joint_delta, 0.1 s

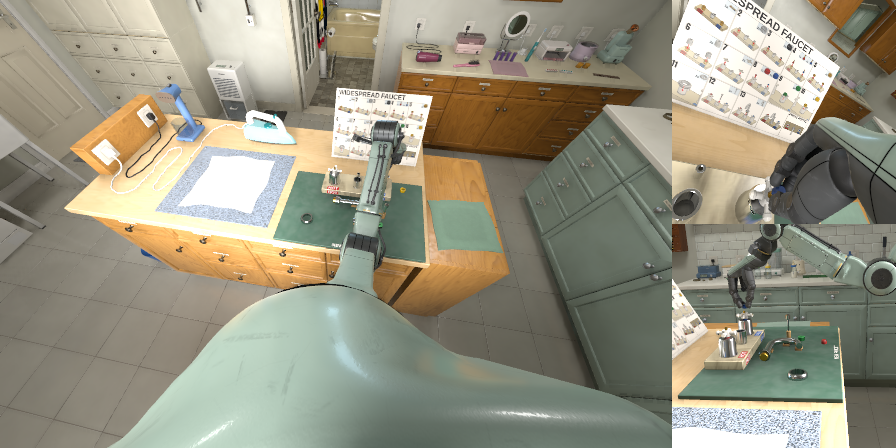R joints 25 41 82 -11 -87 16, 728 -324 149, 0 0 -100, 72 -69 0, 8, tips 19 40 149, 31 65 149, 9 69 150, -13 52 68. Torso joints 654. Camera 100 -13 762, 55 -10 -83, -18 -98 0

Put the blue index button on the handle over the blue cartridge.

R496500497491503500492t500509497i500497499m499495497r500500500
